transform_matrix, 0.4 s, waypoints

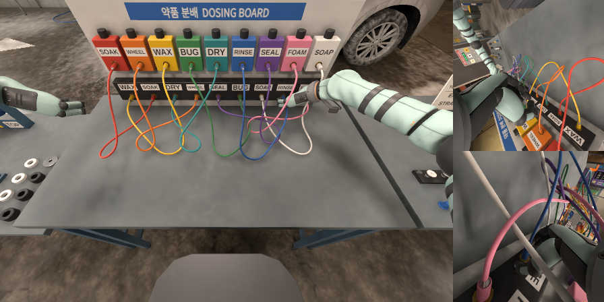R 698 -231 917, 83 4 -55, -23 93 -28, 32, tips 14 14 103, 14 60 95, 2 57 108. L 472 349 1076, 80 1 -59, 18 95 27, 0, tips 14 -31 91, 15 -47 91, 5 -37 62. Base. Head 0 45. Camera 155 1 1329, 59 0 -81, 0 -100 0
right matrix: -0.502 -0.227 0.834 0.698 -0.361 0.932 0.036 -0.231 -0.786 -0.283 -0.550 0.917; gripper: 0.032; thumb: 0.014 0.014 0.103; index: 0.014 0.060 0.095; middle: 0.002 0.057 0.108
left matrix: -0.565 0.183 0.805 0.472 0.323 0.946 0.012 0.349 -0.759 0.267 -0.593 1.076; gripper: 0.000; thumb: 0.014 -0.031 0.091; index: 0.015 -0.047 0.091; middle: 0.005 -0.037 0.062
base: 0.000 0.000 0.000
head: 0.000 0.785

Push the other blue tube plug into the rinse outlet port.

right matrix: -0.503 -0.227 0.834 0.688 -0.361 0.932 0.036 -0.231 -0.785 -0.283 -0.551 0.928; gripper: 0.028; thumb: 0.014 0.017 0.103; middle: 0.001 0.055 0.108
left matrix: -0.565 0.183 0.805 0.472 0.324 0.946 0.012 0.349 -0.759 0.267 -0.594 1.076; index: 0.015 -0.048 0.092
